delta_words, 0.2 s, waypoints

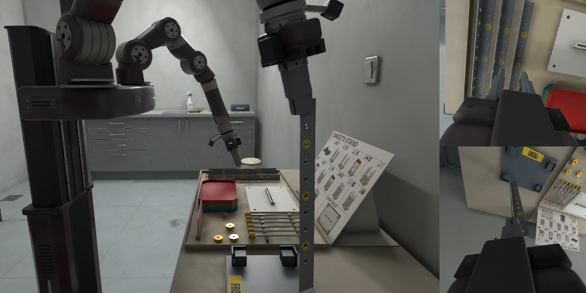R 131 32 480, 25 97 6, -46 7 89, 2. L 82 348 1329, 34 94 0, 0 0 -100, 34. Base. Camera 444, 0 20 98, 100 1 0

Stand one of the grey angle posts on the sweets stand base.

R right 8 up 1 near 31 tipaway 3 cw 20 close 2 L right 0 B500500500
